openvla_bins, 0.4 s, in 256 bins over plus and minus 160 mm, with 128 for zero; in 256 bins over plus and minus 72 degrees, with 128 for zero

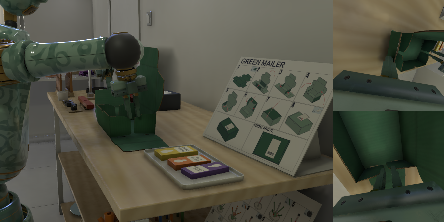R -110 10 1254, 15 96 25, 92 -22 32, 17. L -229 -79 1546, 24 93 -27, 26 -33 -91, 0. Base. Camera 332, 0 -98 -19

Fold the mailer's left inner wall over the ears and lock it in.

128 128 128 128 128 128 46 145 120 76 131 127 129 0 128 128 128
